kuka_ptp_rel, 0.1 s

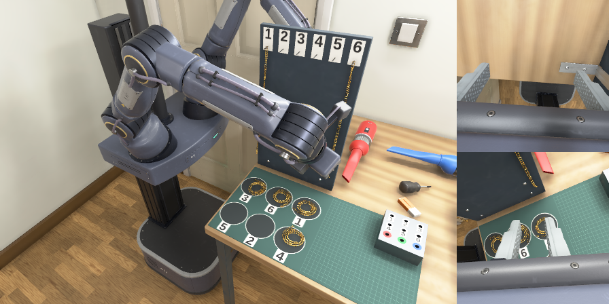R joints -6 44 -14 57 29 82 100, 604 -130 1075, 0 63 -78, 95 -25 -20, 30. L joints -13 28 -4 99 -21 58 22, 462 171 981, 0 0 -100, 0 -100 0, 110. Torso joints 526. Base. Camera 720 -632 1521, -44 63 -64, 84 54 -5

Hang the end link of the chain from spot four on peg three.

R: PTP_REL {A1 -2.83, A2 0.93, A3 -2.86, A4 2.37, A5 -3.77, A6 -3.52, A7 2.83}
